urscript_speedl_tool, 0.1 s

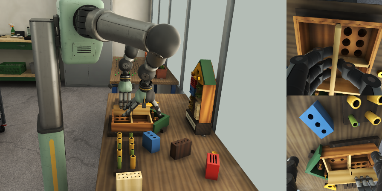R 21 476 1092, -1 95 31, -100 0 -2, 126, tips 0 -75 145, 23 95 135, 0 74 147, -23 95 135. L -85 525 1303, 1 100 -7, -8 7 99, 3, tips 0 12 145, 23 -9 147, 0 -9 147, -23 -9 147. Base. Camera 659, 1 33 94, 100 -4 0

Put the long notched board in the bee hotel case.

speedl(in_tool([0.007, -0.002, -0.001, 0.00, 0.00, 0.00]), a=5) # right
rq_move(0) # right
set_thumb([0.000, 0.000, 0.000]) # right
set_index([0.000, 0.000, 0.000]) # right
set_middle([0.000, 0.000, 0.000]) # right
set_ring([0.000, 0.000, 0.000]) # right
speedl(in_tool([-0.001, -0.004, 0.000, 0.00, 0.00, 0.00]), a=5) # left
rq_move(255) # left
set_thumb([0.000, 0.000, 0.000]) # left
set_index([0.000, 0.000, 0.000]) # left
set_middle([0.000, 0.000, 0.000]) # left
set_ring([0.000, 0.000, 0.000]) # left
set_base([0.000, 0.000, 0.00])
